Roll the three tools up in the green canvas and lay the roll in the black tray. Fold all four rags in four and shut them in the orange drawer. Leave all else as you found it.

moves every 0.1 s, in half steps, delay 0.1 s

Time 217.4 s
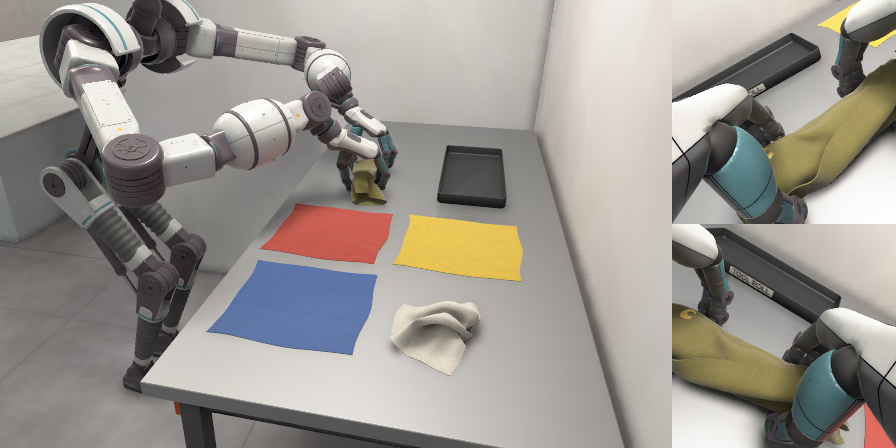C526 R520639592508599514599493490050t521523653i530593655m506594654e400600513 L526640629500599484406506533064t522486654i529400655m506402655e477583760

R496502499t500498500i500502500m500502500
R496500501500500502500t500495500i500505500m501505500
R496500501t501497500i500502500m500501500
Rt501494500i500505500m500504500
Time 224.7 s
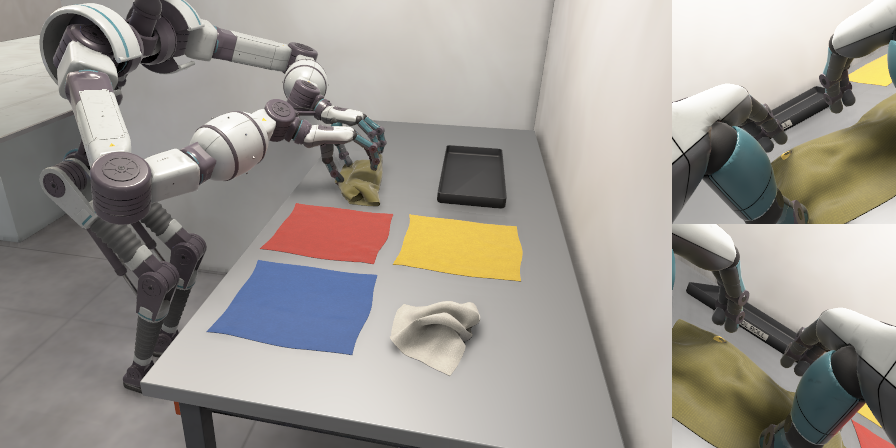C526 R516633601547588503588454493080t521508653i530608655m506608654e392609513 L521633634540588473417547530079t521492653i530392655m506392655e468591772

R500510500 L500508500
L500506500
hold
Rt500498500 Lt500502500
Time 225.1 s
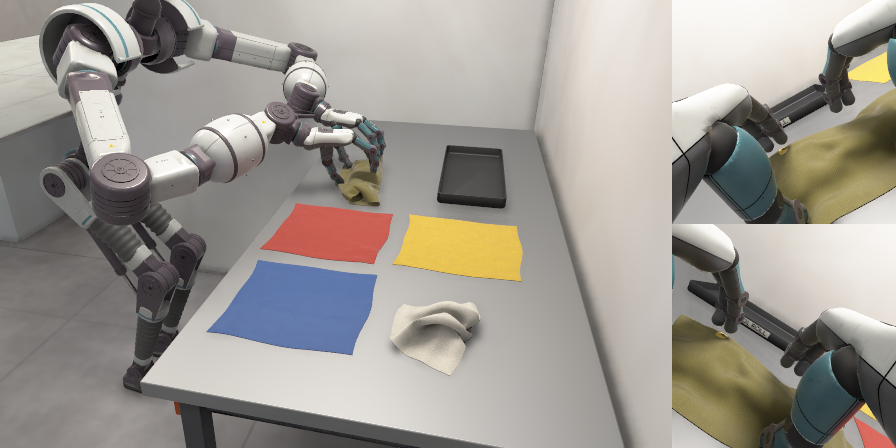C526 R515634601546589503588454493078t521510653i530608655m506608654e392610513 L521635634539588473417547530078t521490653i530392655m506392655e468591772

R500506500t500497500 L500504500t500503500
R496506501 L496504501
R494506499 L494504501
R492506499t500496500 L492504501t500504500
R490506500t500495500 L492504503
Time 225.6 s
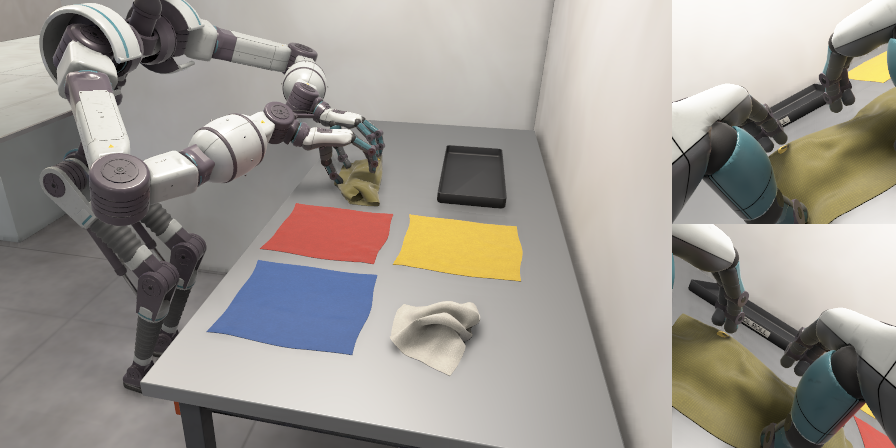C526 R514634601546589503588454493077t521510653i530608655m506608654e391610513 L520635634539588473417547530078t521490653i530392655m506392655e468591772

R488506502t500494500 L491504504t500505500
R486506503 L489504504t500505499
R484506501t500493499 L485504505
R480506502 L483504507
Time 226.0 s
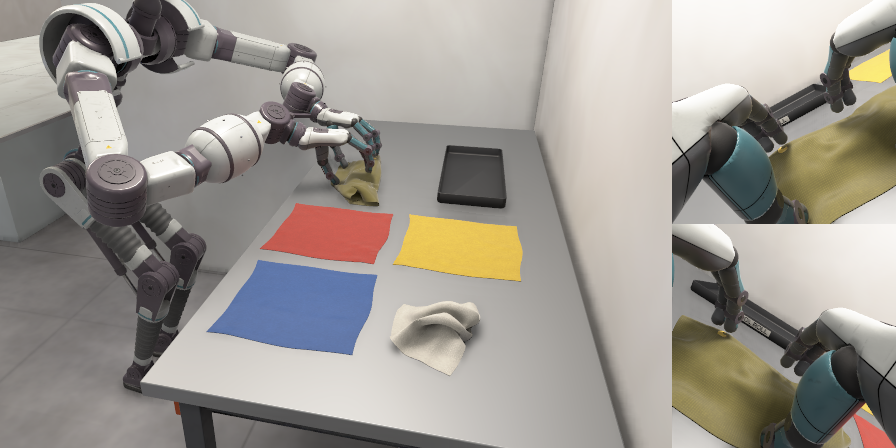C526 R512634602546589503588454493078t521510653i530608655m506608654e390610512 L518634635539588472417547530079t522491653i530392655m506392655e467592773

R478506502t500492499 L483504507t499505500
R476506504t500493500e489498494 L483504507e497500507
R476506502 L479504506e497498507
R476506502 L479506506
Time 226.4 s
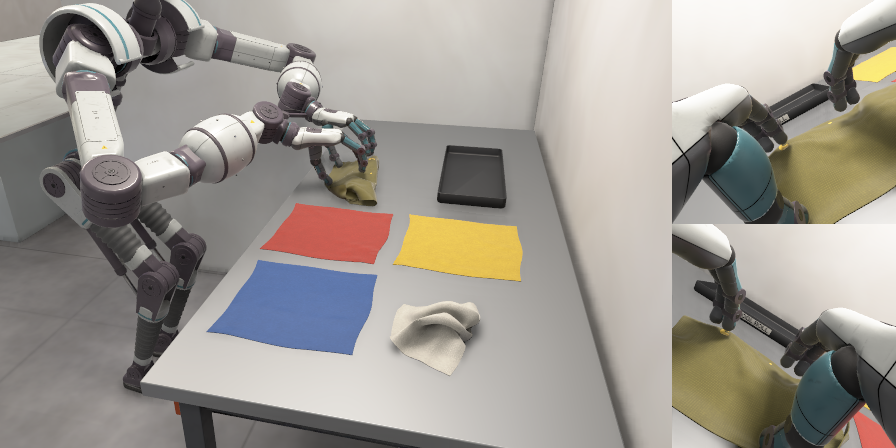C526 R507634602547588503588454493080t522508653i530608655m506608654e387610511 L514634636540588472417547529079t522492653i530392655m506392655e466592775

R484506501t499494500 L487504504
hold
hold
hold
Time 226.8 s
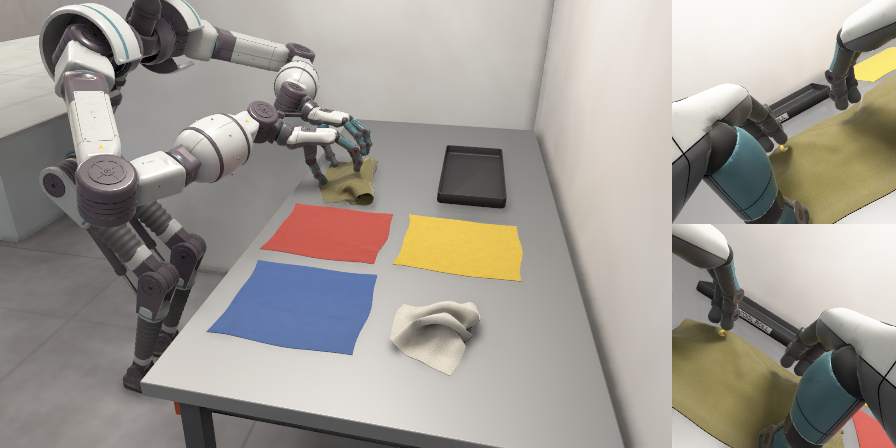C526 R504634603547588503588454493080t522507653i530608655m506608654e386610510 L511634637539588472417547529080t522492653i530392655m506392655e466592776

hold
Rt498494500
Lt498504500
Rt498495499
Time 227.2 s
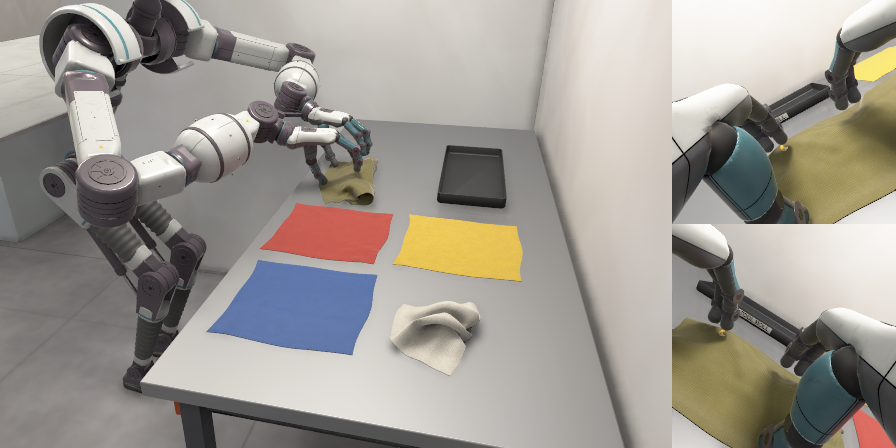C526 R504634603546589503588454493080t522507654i530608655m506608654e386610510 L511634637539588473417547529080t522492653i530392655m506392655e466592776

Rt497495499
R500508500
hold
R500506500
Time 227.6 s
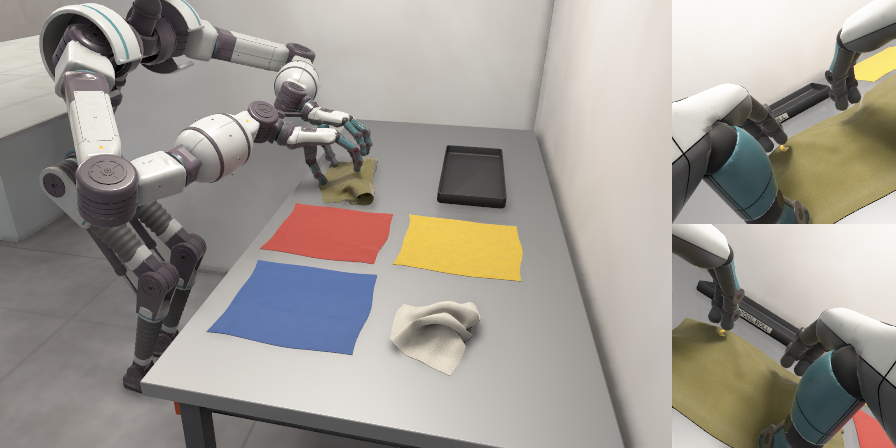C526 R504634603546589503588454493080t522508653i530608655m506608654e386610510 L511634637539588473417547529080t522492653i530392655m506392655e466592776

R500496500 L502496500
R500486500 L500484500t497504499
R502478500 L500478500
R500478500500500500500t501502500 L500476500500500500500t501500500
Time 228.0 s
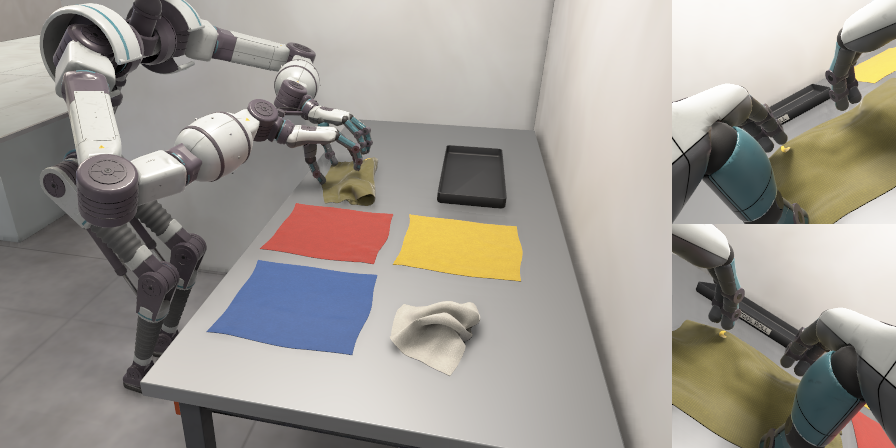C526 R504632603546589503588454493085t520503653i530608655m506608654e386610510 L512632637539588473417547529083t520496653i530392655m506392655e466592776

R502482500501500508500t502504500 L502482500501500508500t502497501m500501500
R506486497505500515500t502503500 L506486497505500515500t502493501i500502500m500502500e515470493
R509488494506500521500t501502500 L511490494506500521500t501496500i500500499m500501500
R511492492506502523500 L515490491506500523500t500496500i500502500m500501500
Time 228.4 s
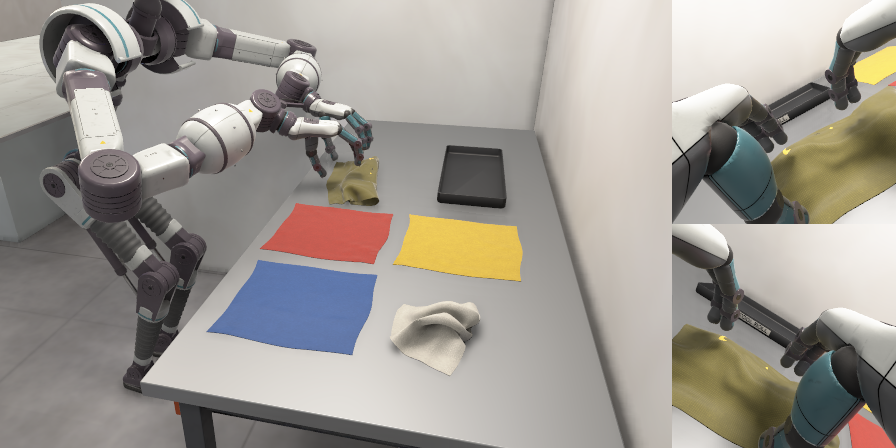C526 R505629602540591505591460492082t521506653i530608655m506608654e388607510 L512629637533591474414540530078t521492654i530393655m506393655e467588775

R514490489506502521500e526470499 L515490491506500523500t500501500i500499500m500499500
R516492487506500521500i500501500m500501500 L517490491508500521500t500501500m500500499
R516492485506500521500 L520490488508500521500t500501500m500500499
R517494483506500523500 L521494484506500521500i500501500m500501500
